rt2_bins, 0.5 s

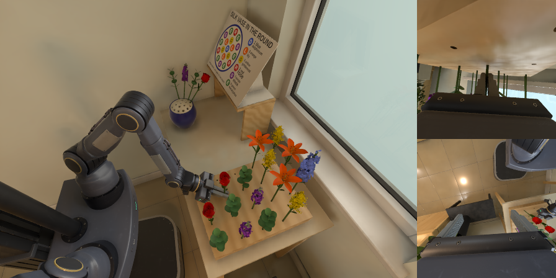R 282 -377 409, 0 0 -100, 0 100 0, 110. L 549 22 31, 81 -30 -50, 35 94 0, 5. Base. Camera 458 -298 806, 8 63 -77, 98 -20 -6

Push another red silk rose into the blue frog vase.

0 128 128 128 128 128 128 0 128 128 152 128 128 128 255 128 128 128
